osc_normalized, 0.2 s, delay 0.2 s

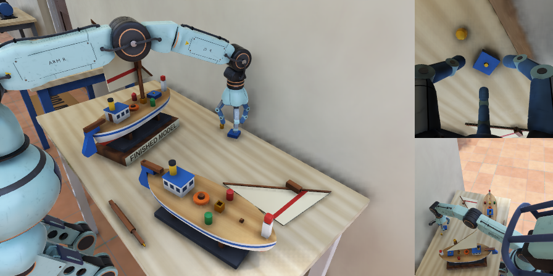R 652 -192 52, 0 0 -100, 40 -92 0, 65, tips 0 -40 147, 35 20 147, -36 21 147. Base. Camera -15 -824 614, 53 63 -57, 76 -65 -1

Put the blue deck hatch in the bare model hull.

[0.000, 0.000, -0.081, 0.001, 0.003, -0.014, 0.43, 0.000, 0.042, -0.009, -0.047, -0.027, -0.013, 0.047, -0.027, -0.013, 0.000, 0.000, 0.000]
